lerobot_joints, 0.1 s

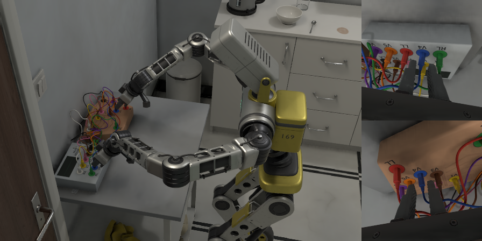R joints 97 29 -108 80 63 -63 75, 636 -175 93, 58 -14 -81, 23 97 0, 21. L joints 96 38 -107 82 77 -46 34, 635 177 93, 57 -18 -80, 31 95 0, 20. Torso joints 363. Base. Camera 135 1433 1436, 11 -75 -65, -99 -15 1
{"right_j1.pos": 97.4, "right_j2.pos": 28.6, "right_j3.pos": -108.4, "right_j4.pos": 80.3, "right_j5.pos": 62.9, "right_j6.pos": -63.2, "right_j7.pos": 75.5, "right_grip.pos": 19, "left_j1.pos": 96.5, "left_j2.pos": 38.0, "left_j3.pos": -106.8, "left_j4.pos": 81.9, "left_j5.pos": 76.8, "left_j6.pos": -46.0, "left_j7.pos": 34.4, "left_grip.pos": 18, "t1.pos": 362.7, "forward.pos": 0.0, "left.pos": 0.0, "turn_left.pos": 0.0}

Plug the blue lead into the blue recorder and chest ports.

{"right_j1.pos": 101.7, "right_j2.pos": 29.0, "right_j3.pos": -104.1, "right_j4.pos": 79.5, "right_j5.pos": 74.0, "right_j6.pos": -70.8, "right_j7.pos": 67.8, "right_grip.pos": 19, "left_j1.pos": 102.0, "left_j2.pos": 38.1, "left_j3.pos": -104.6, "left_j4.pos": 81.5, "left_j5.pos": 86.6, "left_j6.pos": -57.1, "left_j7.pos": 28.4, "left_grip.pos": 18, "t1.pos": 362.7, "forward.pos": 0.0, "left.pos": 0.1, "turn_left.pos": 0.0}
